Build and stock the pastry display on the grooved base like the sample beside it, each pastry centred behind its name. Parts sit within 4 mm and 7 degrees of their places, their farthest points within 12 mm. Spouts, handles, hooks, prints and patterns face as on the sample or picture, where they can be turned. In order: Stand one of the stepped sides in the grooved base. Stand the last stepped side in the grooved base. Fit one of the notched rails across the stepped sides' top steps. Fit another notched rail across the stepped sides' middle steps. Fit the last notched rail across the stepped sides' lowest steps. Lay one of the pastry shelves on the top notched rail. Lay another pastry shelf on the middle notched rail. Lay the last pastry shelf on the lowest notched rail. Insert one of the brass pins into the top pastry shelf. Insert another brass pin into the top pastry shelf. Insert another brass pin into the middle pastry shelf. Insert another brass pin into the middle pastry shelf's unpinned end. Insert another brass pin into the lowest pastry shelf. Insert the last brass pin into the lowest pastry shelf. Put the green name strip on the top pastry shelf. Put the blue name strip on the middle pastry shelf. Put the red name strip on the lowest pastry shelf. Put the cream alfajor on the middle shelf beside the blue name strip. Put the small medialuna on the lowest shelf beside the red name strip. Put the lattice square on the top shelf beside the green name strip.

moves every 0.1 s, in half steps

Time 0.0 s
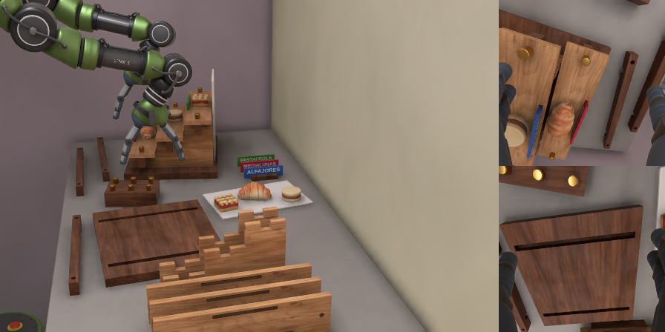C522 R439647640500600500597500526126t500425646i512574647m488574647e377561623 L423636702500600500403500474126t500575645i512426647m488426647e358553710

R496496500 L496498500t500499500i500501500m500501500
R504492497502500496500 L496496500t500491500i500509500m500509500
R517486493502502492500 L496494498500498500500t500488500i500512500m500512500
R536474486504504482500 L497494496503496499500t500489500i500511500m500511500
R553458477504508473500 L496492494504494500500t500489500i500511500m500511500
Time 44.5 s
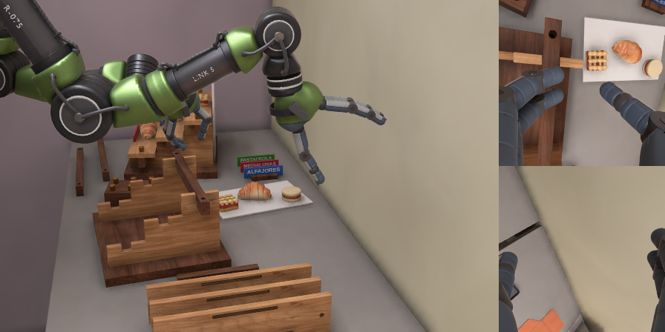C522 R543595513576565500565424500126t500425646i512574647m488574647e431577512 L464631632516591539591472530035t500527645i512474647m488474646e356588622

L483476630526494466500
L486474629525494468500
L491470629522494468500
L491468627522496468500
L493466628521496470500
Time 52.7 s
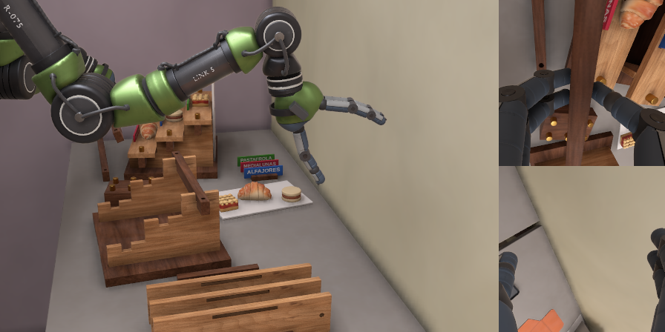C522 R543595513576565500565424500126t500425646i512574647m488574647e432577513 L403637708527595514593470523014t500515644i512484647m488484646e364587610

L615428502518502467500
L618434500518502467500
L621440494518502464500
L622444488518500464500
L622448482518498464500
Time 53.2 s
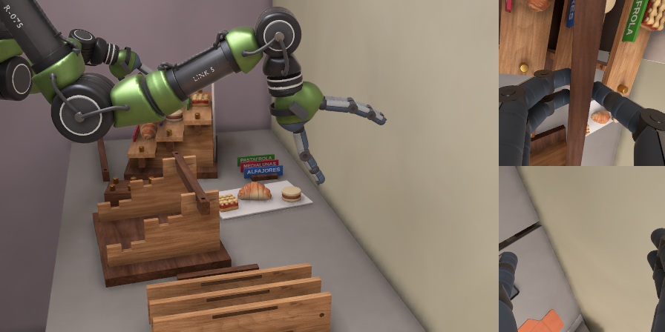C522 R543595513576565500565424500126t500425646i512574647m488574647e432577513 L429623708549583525583446517014t500515644i512484647m488484646e361587609

L622456473515496465500
L623462462514496467500
L621472448510494469500
L616482432509492473500
L602496414506488478500t500481492m500518493
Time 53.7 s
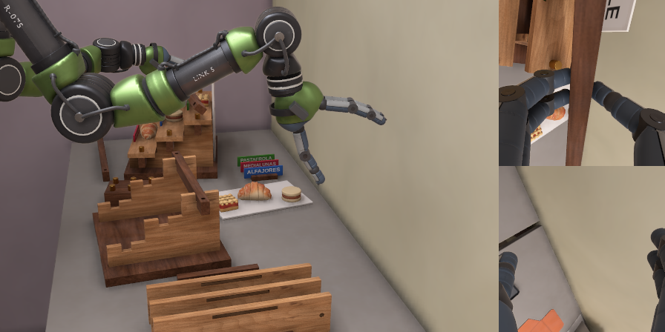C522 R543595513576565500565424500126t500425646i512574647m488574647e432577513 L456615699566567534567427514014t500515644i512484647m488484646e356587609

L586508402503486484500
L561516398499486493500
L537522402498490499500
L518524409496492505500
L507522412495494506500
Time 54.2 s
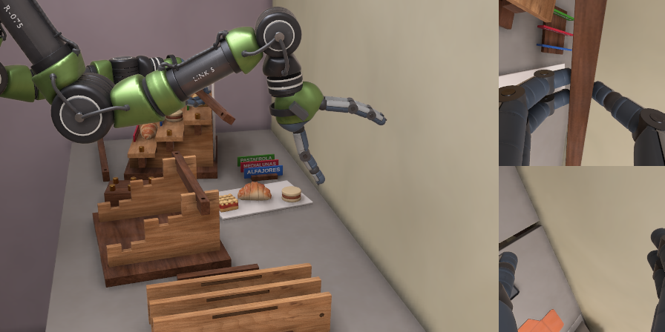C522 R543595513576565500565424500126t500425646i512574647m488574647e432577513 L469618679566564541562424519014t500515644i512484647m488484646e347586611

L496524409493494510500
L487522404491496514500
L472526393489498519500
L459526382484500523500
L449524377482502527500
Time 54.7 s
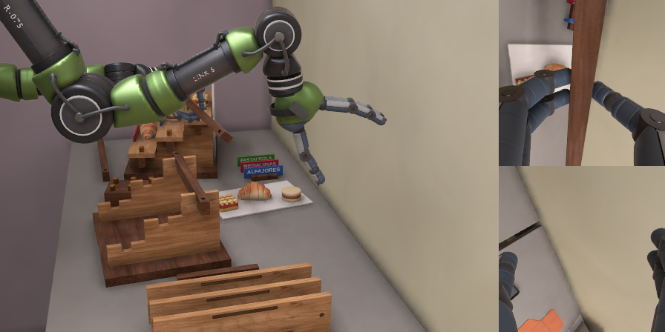C522 R543595513576565500565424500126t500425646i512574647m488574647e432577513 L466623658557573538569433526014t500516644i512484647m488484646e338584615

L441520375479504530500
L434518379478506532500
L432514380475508532500
L432514384473510533500
L434514385471512537500
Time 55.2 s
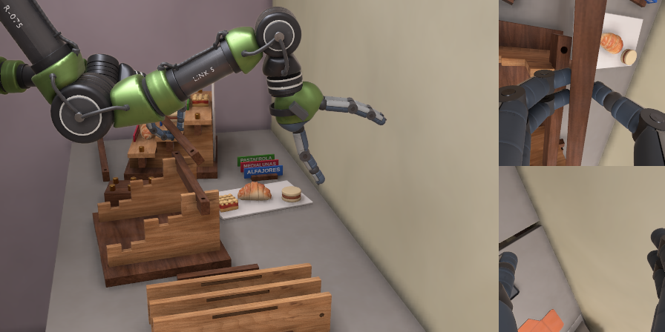C522 R543595513576565500565424500126t500425646i512574647m488574647e432577513 L453628632539589523583455532014t500516644i512484646m488484646e330581625

L439520388472512540500
L449528390472512540500
L469542396475510541500
L485556404478508540500
L507568417485506540500
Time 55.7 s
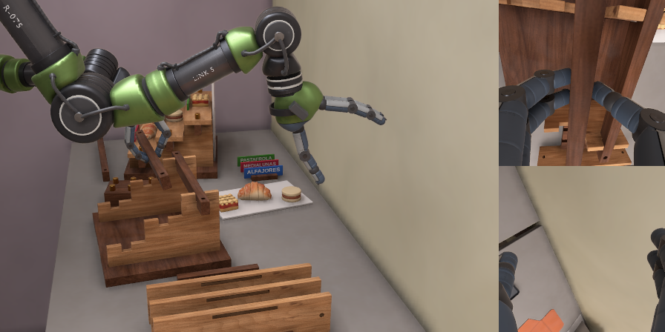C522 R543595513576565500565424500126t500425646i512574647m488574647e432577513 L442636608512599503594487530014t500516644i512484646m488484646e337583630

L519574434490504533500
L521566457493502523500
L512552479
L504530493498500504500
L498514499
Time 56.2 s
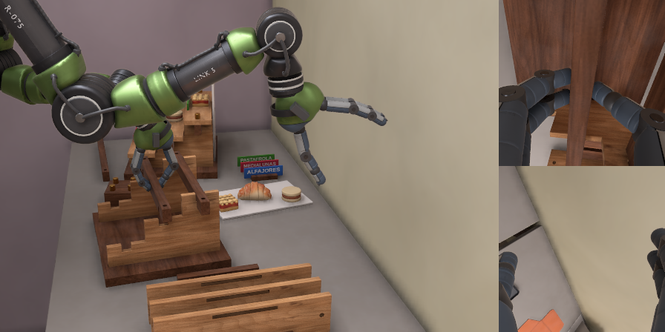C522 R543595513576565500565424500126t500425646i512574647m488574647e432577513 L445649599496600499596504529014t500516644i512484646m488484646e350587626

hold
hold
hold
Lt500482493i500519492m500518492
L499502502502500501500
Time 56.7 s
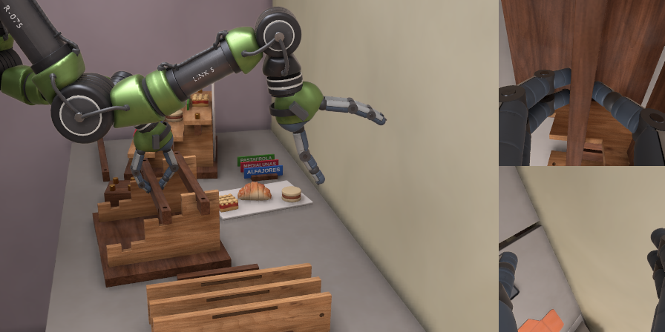C522 R543595513576565500565424500126t500425646i512574647m488574647e432577513 L445649599496600499596504529014t500516644i512485646m488485646e350587626

L498510504504498502500
L496520503505498503500
L497526501
L497524501
L497518501
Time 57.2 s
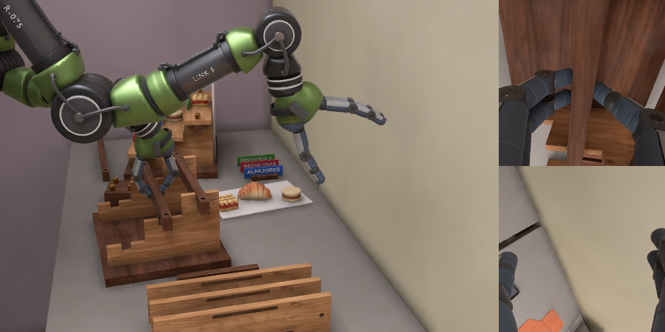C522 R543595513576565500565424500126t500425646i512574647m488574647e432577513 L445653600495600501595505530014t500516645i512485646m488485646e351587626

L497512501
L498508499
L498508499
L499508502498500499500
L499508502496500498500
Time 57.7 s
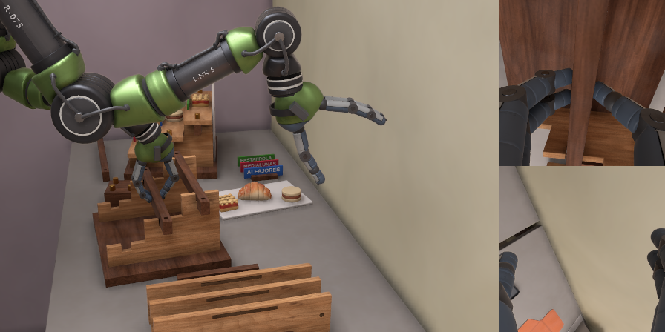C522 R543595513576565500565424500126t500425646i512574647m488574647e432577513 L445656599495600501595505530014t500516645i512485646m488485646e352587626

L498508504495500497500
L498514504
L499520502
L499522502
L500518500500500500500
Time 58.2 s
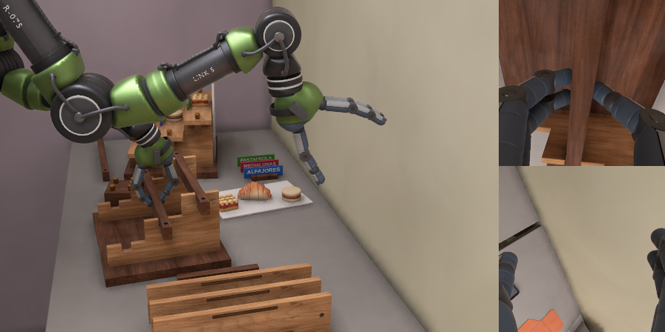C522 R543595513576565500565424500126t500425646i512574647m488574647e432577513 L445659600496600499595504530014t500516645i512485646m488485646e351587626

L499516502
hold
L499504502
L499500502
hold
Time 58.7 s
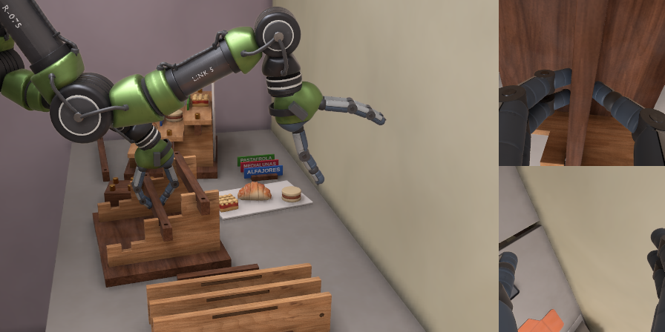C522 R543595513576565500565424500126t500425646i512574647m488574647e432577513 L445660600496600499595504530014t500516645i512485646m488485646e351587626

L499500502
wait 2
Lt500490497i500509497m500509497
Lt500499500i500501500m500501500
Lt500501500i500499500m500499500
Lt500503500i500498500m500498500
Lt500504500i500497500m500497500
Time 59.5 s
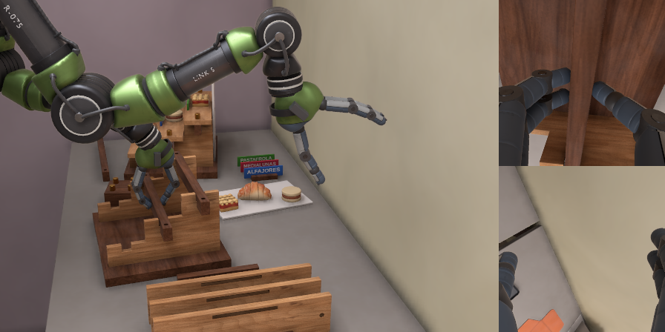C522 R543595513576565500565424500126t500425646i512574647m488574647e432577513 L445660600496600499595504530020t500518645i512482647m488482647e351587626

Lt500506500i500494500m500495500
hold
hold
hold
hold
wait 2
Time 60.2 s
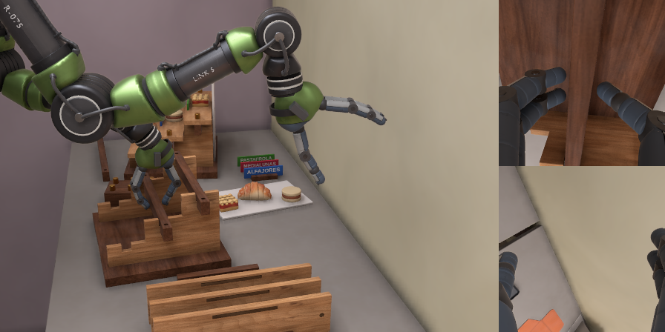C522 R543595513576565500565424500126t500425646i512574647m488574647e432577513 L445660600496600499595504530030t500524645i512476647m488477647e351587626

L498482499t500503501i500498500m500497500
L499464502
L497440510502500496500m500498500
L496424522505500489500t500501500
L492418549511498478500
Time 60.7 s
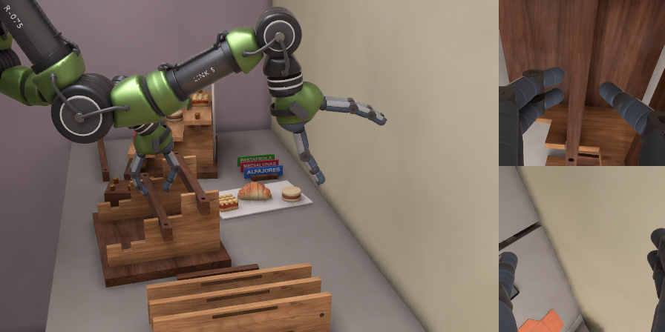C522 R543595513576565500565424500126t500425646i512574647m488574647e432577513 L445650602499600500595500530035t500526646i512474647m488475647e349586626

L489420573516496468500
L496428594520492463500
L505436605524490460500
L519446612527488462500
L531452615527488462500
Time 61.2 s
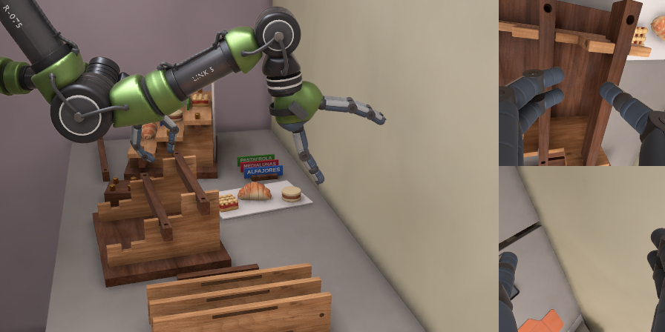C522 R543595513576565500565424500126t500425646i512574647m488574647e432577513 L447636623525595516590471533035t500527646i512474647m488475647e334583628

L541456618529488463500
L547460619528486465500
L548464621527486467500
L548466621525488468500
L544466624524490469500
